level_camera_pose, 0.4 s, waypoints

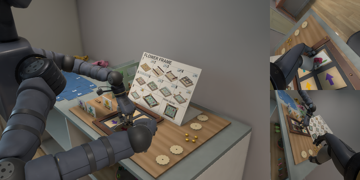R 8 541 691, 17 91 37, 0 -38 93, 48, tips 15 15 125, 23 78 126, 6 78 125, -10 40 66, -21 39 60. L -89 681 1026, -14 97 20, -63 -24 74, 15, tips 15 -31 125, 24 -61 126, 6 -61 125, -10 -42 59, -22 -41 53. Base. Camera 748, -2 44 90, 100 5 0
R502635423517591537500462593048t500500500i500500500m500500500r500500500l500500500 L478670507486597520437476574015t500500500i500500500m500500500r500500500l500500500 B500500500

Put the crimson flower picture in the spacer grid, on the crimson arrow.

Rm500499500 L478673506489599513438483576027t500507500i500492500m500491500r500502506l501502506
